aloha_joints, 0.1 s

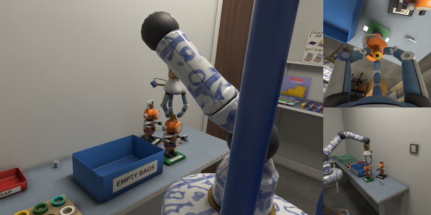R joints -42 47 -76 97 48 75 31, 520 -63 1007, 0 -1 -100, 26 -97 1, 35, tips 0 -26 146, 22 13 147, -22 13 146. Torso joints 538. Base. Camera -282 422 1305, 85 -45 -28, -46 -89 6
[-0.727, 0.829, -1.329, 1.698, 0.832, 1.302, 0.533, 0.25, 0.000, -0.026, 0.146, 0.022, 0.013, 0.147, -0.022, 0.013, 0.146, 0.538, 0.000, 0.000, 0.000]

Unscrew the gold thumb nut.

[-0.746, 0.901, -1.407, 1.696, 0.905, 1.361, 0.980, 0.24, 0.000, -0.025, 0.146, 0.021, 0.012, 0.147, -0.022, 0.013, 0.146, 0.538, 0.000, 0.000, 0.000]
